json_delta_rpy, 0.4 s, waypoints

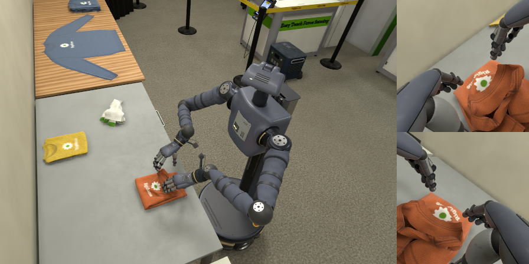R 507 -58 892, 28 20 -94, 93 19 31, 95, tips 15 -8 124, 21 102 125, 4 102 125, -13 102 121, -27 98 106. L 511 75 892, 27 -22 -94, -92 23 -31, 96, tips 15 9 124, 21 -102 125, 4 -103 125, -13 -104 122, -28 -102 104. Base. Camera 807 787 2026, -35 -63 -69, -91 42 8

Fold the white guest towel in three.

{"right": {"position": {"x": 2.2, "y": 1.4, "z": 1.7}, "rotation": {"roll": -0.2, "pitch": 5.7, "yaw": 0.4}, "grip": 1.00, "thumb": {"thumb_x": 0.5, "thumb_y": -4.3, "thumb_z": -1.3}, "index": {"index_x": 0.0, "index_y": 3.0, "index_z": -1.0}, "middle": {"middle_x": 0.0, "middle_y": 4.0, "middle_z": 0.0}, "ring": {"ring_x": 0.0, "ring_y": 4.5, "ring_z": 0.0}, "little": {"little_x": -1.0, "little_y": 6.0, "little_z": -3.0}}, "left": {"position": {"x": 2.0, "y": -1.3, "z": 2.0}, "rotation": {"roll": 0.8, "pitch": 5.9, "yaw": -0.5}, "thumb": {"thumb_x": 0.1, "thumb_y": 1.8, "thumb_z": -0.6}, "index": {"index_x": 0.0, "index_y": -2.9, "index_z": -0.5}, "middle": {"middle_x": 0.0, "middle_y": -2.3, "middle_z": 0.5}, "ring": {"ring_x": 0.0, "ring_y": -2.5, "ring_z": 0.0}, "little": {"little_x": -0.1, "little_y": -2.2, "little_z": -1.0}}, "base": {"forward": -0.2, "left": 0.0, "turn_left": 0.0}}
